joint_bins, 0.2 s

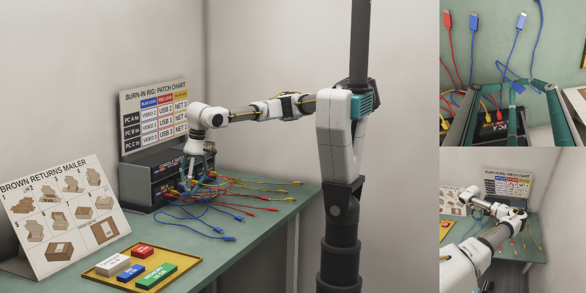R joints 74 33 -83 104 71 -85 18, 594 -59 106, 10 8 -99, 59 80 13, 13, tips 0 -9 200, 17 9 202, -10 4 201. Torso joints 417. Base. Camera -510 1583 781, 50 -83 -25, -86 -51 0

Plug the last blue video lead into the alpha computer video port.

124 121 131 111 119 125 174 0 128 128 128 128 128 128 128 128 128 128 128 128 128
